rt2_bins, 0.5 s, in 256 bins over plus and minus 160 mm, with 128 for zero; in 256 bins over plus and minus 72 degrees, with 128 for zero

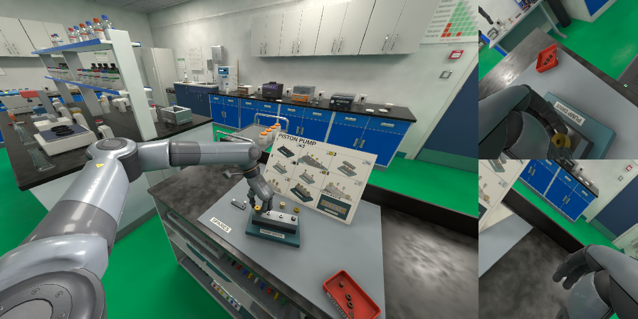R 489 -414 222, 0 1 -100, 97 -22 0, 56, tips 17 11 124, 27 83 125, 6 83 124, -16 83 121. L 549 142 108, 4 9 -99, 27 96 10, 14, tips 16 -29 123, 25 -60 124, 6 -60 124, -14 -42 56. Base. Camera 133 36 583, 78 34 -52, 40 -92 0

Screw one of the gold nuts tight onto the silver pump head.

0 128 128 128 128 128 128 107 128 128 128 128 128 128 128 128 128 128 128 128 128 130 128 128 128 34 255 126 140 132 129 121 131 128 122 131 128 128 128 128 128 128
